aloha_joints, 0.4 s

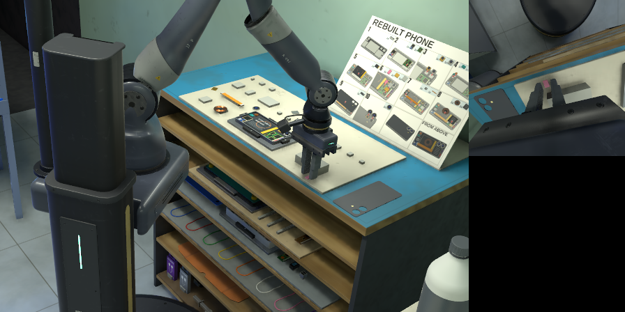R joints 72 41 96 0 44 -35, 191 -403 26, 0 0 -100, 60 80 0, 18. Torso joints 512. Base. Camera -1205 -588 879, 83 23 -51, 29 -95 6
[1.256, 0.707, 1.675, 0.003, 0.761, -0.619, 0.17, 0.512, 0.000, 0.000, 0.000]

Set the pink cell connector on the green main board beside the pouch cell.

[1.256, 0.719, 1.681, -0.005, 0.739, -0.621, 0.08, 0.512, 0.000, 0.000, 0.000]
